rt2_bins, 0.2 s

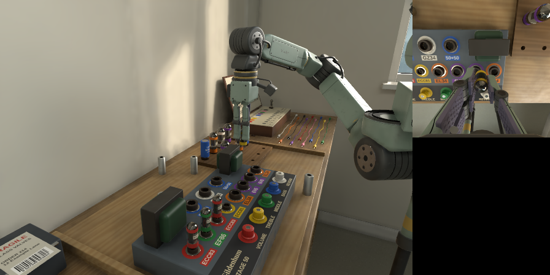R 583 53 206, 0 -1 -100, 0 -100 1, 19. Base. Camera 339 727 432, 45 -83 -32, -88 -47 -1

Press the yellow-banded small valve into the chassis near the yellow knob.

0 122 166 130 128 128 128 255 128 128 128
